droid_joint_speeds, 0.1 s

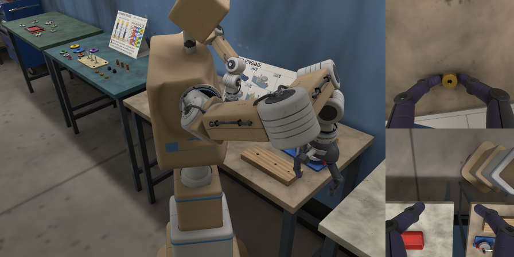R joints 138 55 -122 125 -83 26 29, 305 -359 1157, 0 0 -100, -57 82 0, 80, tips 0 -49 146, 0 48 147. L joints 77 70 -122 122 -52 -25 77, 212 394 876, 0 0 -100, -54 84 0, 28, tips 0 23 146, 0 -22 146. Torso joints 625. Base. Camera -28 -1006 1794, 3 83 -55, 99 -7 -7

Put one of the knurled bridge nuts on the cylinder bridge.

[0.00, 0.00, 0.00, 0.00, 0.00, 0.00, 0.00, 0.36, 0.000, 0.000, 0.000, 0.000, 0.000, 0.000, 0.00, 0.00, 0.00, 0.00, 0.00, 0.00, 0.00, 0.83, 0.000, -0.029, 0.000, 0.000, 0.031, 0.000, 0.000, 0.000, 0.000, 0.00]
